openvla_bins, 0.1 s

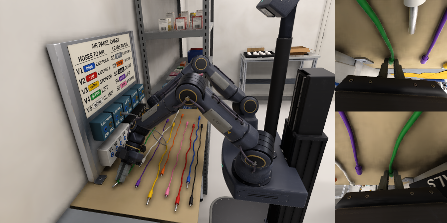R -76 50 1285, -4 43 90, -98 14 -11, 13. L -193 274 819, -34 91 -23, 83 17 -53, 14. Base. Camera 1441, -7 -91 -42

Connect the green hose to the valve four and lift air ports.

128 128 128 128 128 128 0 128 128 128 128 128 128 0 128 128 128
